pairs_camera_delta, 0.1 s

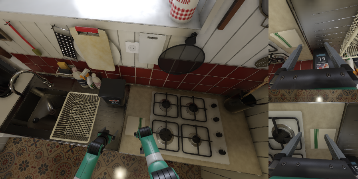R 54 329 787, 0 45 89, -97 -21 11, 80. L -164 287 806, 11 -2 99, -97 -21 11, 80. Base. Camera 975, 0 -45 -89

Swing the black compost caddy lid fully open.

R: position x=+0 y=+0 z=+0 | L: position x=+0 y=+0 z=+0 | base forward=+7 left=-8 turn_left=-5.8
